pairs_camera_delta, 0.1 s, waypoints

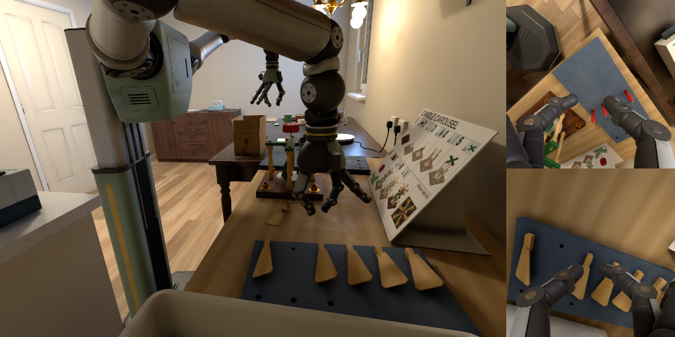R 138 80 535, 7 93 36, 96 -16 24, 15, tips 0 -18 145, 23 102 129, 0 15 147, -23 99 132. L 94 -303 1171, 6 95 32, 84 -22 50, 30, tips 0 25 145, 23 -102 129, 0 -23 147, -23 -101 130. Base. Camera 371, -5 -95 -32

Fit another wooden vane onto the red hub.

R: position x=+2 y=+16 z=-10 rotation rx=+0.4 ry=+9.6 rz=+3.1 grip=+1 thumb thumb_x=+0 thumb_y=+0 thumb_z=+0 index index_x=+0 index_y=-1 index_z=+1 middle middle_x=+0 middle_y=+0 middle_z=+0 ring ring_x=+0 ring_y=+4 ring_z=-4 | L: position x=+0 y=+0 z=+0 grip=+1 thumb thumb_x=+0 thumb_y=+0 thumb_z=+0 index index_x=+0 index_y=-1 index_z=-1 middle middle_x=+0 middle_y=+0 middle_z=+0 ring ring_x=+0 ring_y=-1 ring_z=-1 | base forward=+0 left=+0 turn_left=+0.1
